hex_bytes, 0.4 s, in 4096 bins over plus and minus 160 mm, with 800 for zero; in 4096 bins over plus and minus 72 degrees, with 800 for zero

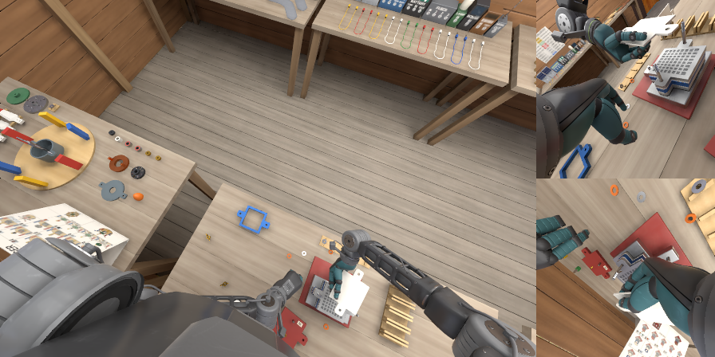R 246 807 -166, -22 -1 -98, -6 100 0, 1, tips 14 38 124, 21 53 126, 4 55 124, -13 53 121. L 87 860 -133, 0 100 1, -82 0 -57, 29, tips 15 -16 124, 15 -77 125, 6 -44 74, -10 -41 66. Base. Camera 995, 0 94 33, 100 0 0

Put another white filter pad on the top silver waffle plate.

7D58157FA8169D17EAFFF800800800800800800800800800800800800800800800800800800B21800800800800800800800800800800800800800800800
